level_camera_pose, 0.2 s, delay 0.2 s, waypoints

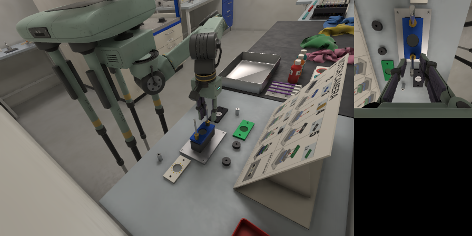R 47 423 501, 0 100 0, -80 0 60, 31. Base. Camera 532, -10 64 76, 99 16 0
R512606375500600500420500560031 B500500500

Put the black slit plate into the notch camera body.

R522610395499600500420500561060
